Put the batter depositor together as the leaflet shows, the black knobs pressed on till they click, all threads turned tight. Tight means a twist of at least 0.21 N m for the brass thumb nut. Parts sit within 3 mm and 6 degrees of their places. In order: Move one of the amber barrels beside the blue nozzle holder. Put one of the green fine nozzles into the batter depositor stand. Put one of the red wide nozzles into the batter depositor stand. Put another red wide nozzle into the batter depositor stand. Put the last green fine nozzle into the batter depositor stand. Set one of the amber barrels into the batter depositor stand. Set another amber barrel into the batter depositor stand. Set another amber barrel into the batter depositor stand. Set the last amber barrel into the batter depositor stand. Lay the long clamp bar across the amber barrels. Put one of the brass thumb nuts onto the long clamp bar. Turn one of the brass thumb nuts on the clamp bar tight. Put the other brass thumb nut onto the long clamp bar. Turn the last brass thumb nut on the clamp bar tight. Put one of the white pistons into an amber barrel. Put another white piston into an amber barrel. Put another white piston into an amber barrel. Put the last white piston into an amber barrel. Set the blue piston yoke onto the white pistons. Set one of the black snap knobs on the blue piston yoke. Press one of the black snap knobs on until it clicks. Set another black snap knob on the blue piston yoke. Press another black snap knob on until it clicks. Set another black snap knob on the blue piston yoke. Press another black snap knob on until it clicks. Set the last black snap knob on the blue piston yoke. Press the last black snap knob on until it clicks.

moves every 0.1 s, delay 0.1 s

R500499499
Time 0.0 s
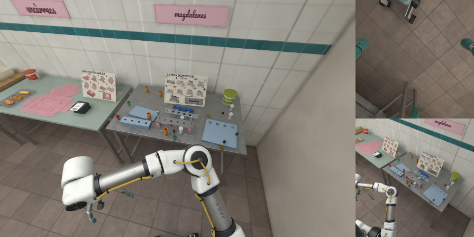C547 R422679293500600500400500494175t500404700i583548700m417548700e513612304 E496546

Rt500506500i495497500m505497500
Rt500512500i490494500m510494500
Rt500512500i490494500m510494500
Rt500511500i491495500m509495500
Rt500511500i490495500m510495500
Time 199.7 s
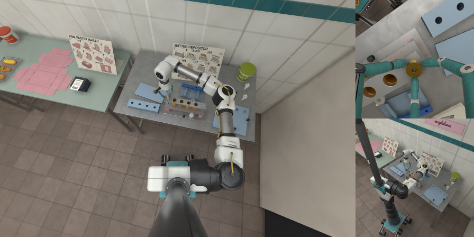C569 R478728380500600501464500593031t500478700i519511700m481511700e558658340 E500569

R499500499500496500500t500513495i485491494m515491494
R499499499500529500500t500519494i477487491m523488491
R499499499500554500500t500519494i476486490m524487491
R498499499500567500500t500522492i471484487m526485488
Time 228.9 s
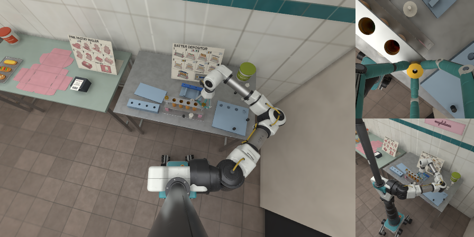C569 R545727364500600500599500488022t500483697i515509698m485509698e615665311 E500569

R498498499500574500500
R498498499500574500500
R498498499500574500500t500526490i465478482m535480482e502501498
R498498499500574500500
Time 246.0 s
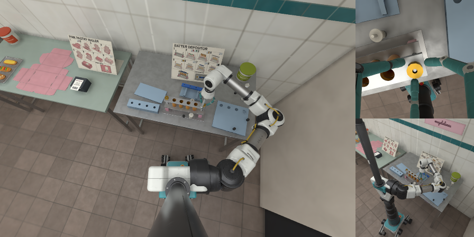C569 R545728364500600500561500421039t500474700i523513700m478513699e615666311 E500569

R499499499500426500500
R499498499500426500500
R499498499500427501500
R498498499500427501500e503494498
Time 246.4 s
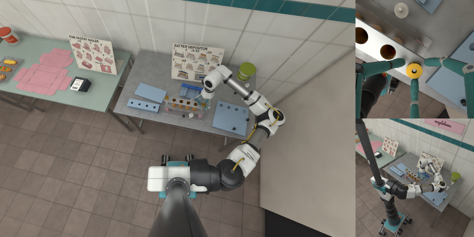C569 R545728364500600500600500492039t500474700i523513700m478513699e615665311 E500569

R498499499500426500500
R499499499500426500500
R499499498500426500500
R499499498500426500500
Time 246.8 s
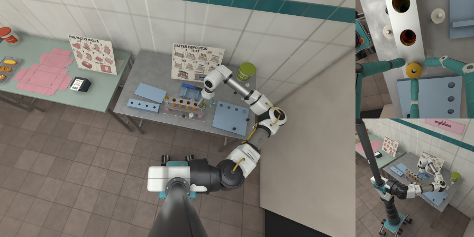C569 R545728364500600500574500568039t500474700i523513700m478513699e615664311 E500569

R499499498500426500500
R499499499500426500500t500504500i497498500m502499500
R499499499500426500500t500506500i495497500m504498500
R499499499500430500500t500506500m504498500
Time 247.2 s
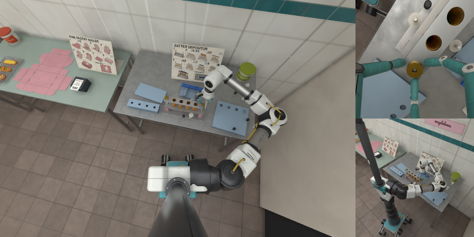C569 R545728364500600500500500600036t500476700i521512700m479512699e616663311 E500569

R499498499500450500500t500504500i496498500m504498500
R498498499500477500500t500509497i490494497m510494497
R498499500500514500500t500516494i481489492m518489493
R498499500500543500500i483490493m516491494
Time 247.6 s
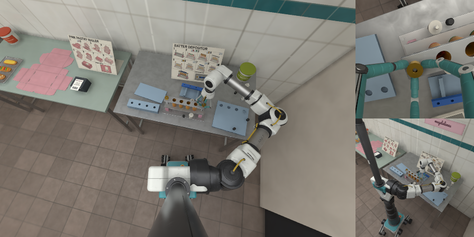C569 R545728364500600500451500587025t500481699i516510699m484509699e616662311 E500569

R498498500500562500500t500512496i486492495m513493495e501500499
R498498500500570500500t500514495i483491493m516491494
R499498500500573500500t500517494i480489492m518489492
R499498500500574499500m519489492
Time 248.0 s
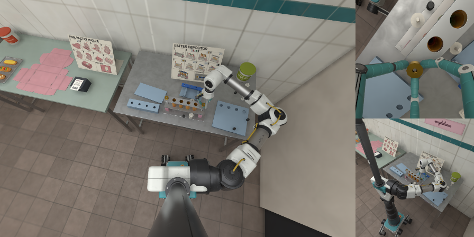C569 R545728364500600499514501599024t500481699i516508699m485509698e615663311 E500569

R499498500500574499500t500519494i477488491m521488491
R499498500500574499500t500520493i476488490m522487491
R499498499501574500500
R499498499501575500500
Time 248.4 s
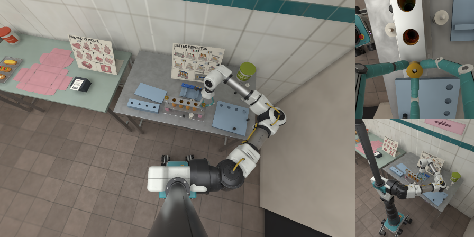C569 R545728364500600499582500557023t500482698i516508698m485509698e615664311 E500569

R499498499501574500500t500519494i477490491m522486491
R499498499500574500500e502501498
R499498499500574500500
R499498499500574499500t500517494i477490491m520485491
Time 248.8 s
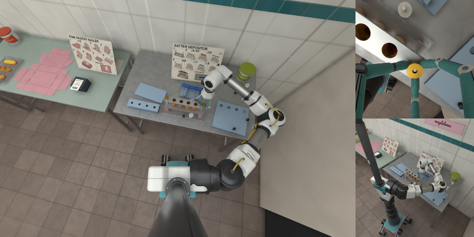C569 R545728364500600500597500477023t500483698i516508699m485510699e615665311 E500569

R499498499500574499500
R499498499500573500500t500516495i478491492m519486492
R499498499500573500500
R499498499500573500500t500510497i485495495m512489495
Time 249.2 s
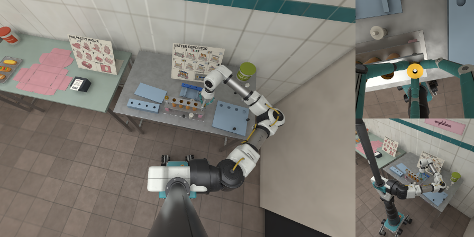C569 R545728364500600500549500413023t500483698i515508699m485510699e615666311 E500569

R499498499500574499500
R499498499500574499500i486495495
R498498499500574499500i485494495m514489494e502502498
R498499499500573500500
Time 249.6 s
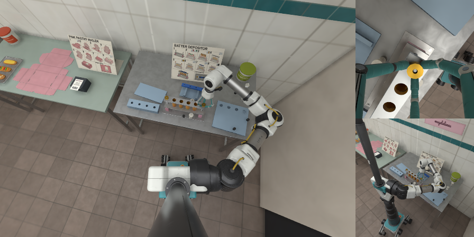C569 R545728364500600500470500405024t500482698i515510699m484509699e615668311 E500569

R498498499500573500500t500511497i484493494m515489494
R498498499500574500500t500513496i482492493m516488493
R498498499500574500500t500515495i480490492m519487492
R498499499500574499500t500517495i477489491m521485491
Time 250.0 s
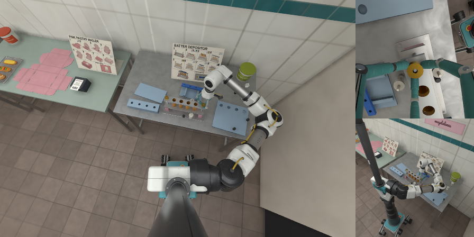C569 R545728364500600499409500458024t500482699i516509699m484509698e614668311 E500569

R498498499500573499500
R498498499500570499500
R498498500500551500500t500516495i478491491m520486491
Rt500515495i479491492m519486492
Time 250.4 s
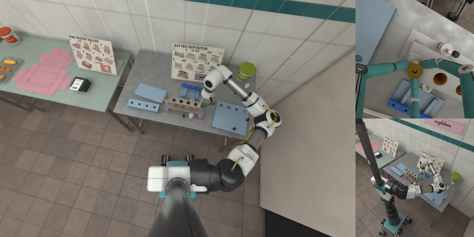C569 R545728364500600499407500536023t500482699i515509699m485509698e614670311 E500569

Ri480492492m518487492
hold
hold
hold
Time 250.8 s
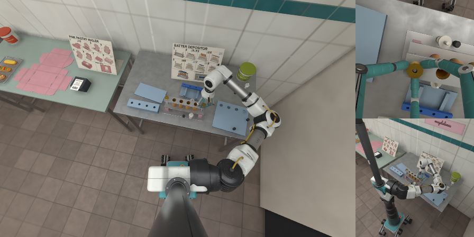C569 R545728364500600499414500550023t500482699i515508699m485509698e614671311 E500569

R498498500501501500500t500508498i489496497m510493497
R498498500501497499500t500499500i500500501m500500501
R498498500501478499500i501501500m499500500
R498498500501456499500t500499500m499501500
R498499499501439500500t500499499i501501499m498501499
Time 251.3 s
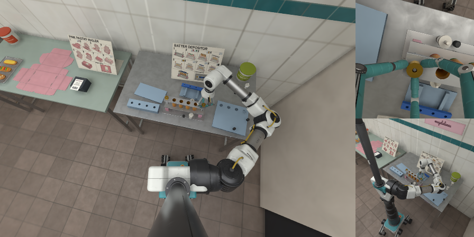C569 R545728364500600500411500546027t500479699i517509700m483509699e613671311 E500569

R499499499500431500500t500498500i502501500m498502500e505492497
R499499498500429500500t500496500i505502500m496502500
R499499499500428499500t500496501i505503501m496502501
R499499499500428499500i503502500
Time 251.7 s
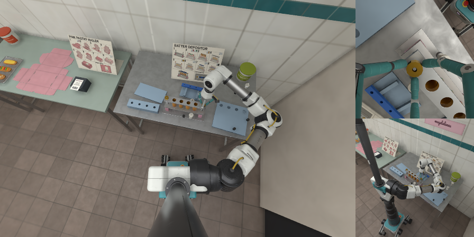C569 R545728364500600501403500476033t500477699i520511699m481511699e614669311 E500569

R499499499500428499500
R499499499500428500500m499501500
R499498499500428500500
R499498499500428500500
